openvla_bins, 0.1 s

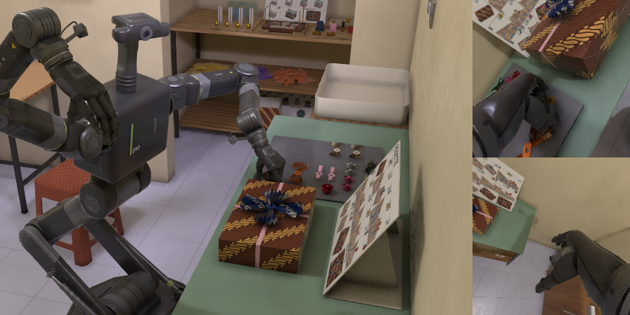R -297 -65 1220, -1 89 45, 87 23 -43, 96, tips 15 -12 123, 21 106 124, 4 106 125, -13 107 122, -28 104 102. L 107 95 1966, -1 89 45, -72 -32 62, 7, tips 18 -31 106, 18 -62 107, 7 -44 69, -10 -40 61, -20 -39 55. Base. Camera 977, 1 -89 -45

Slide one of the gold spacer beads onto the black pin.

128 128 128 128 128 128 255 128 128 128 128 128 128 128 128 128 128 128 128 128 128 128 128 118 122 128 129 129 0 128 128 128 128 128 128 128 128 127 128 128 127 128 128 127 128 128 128
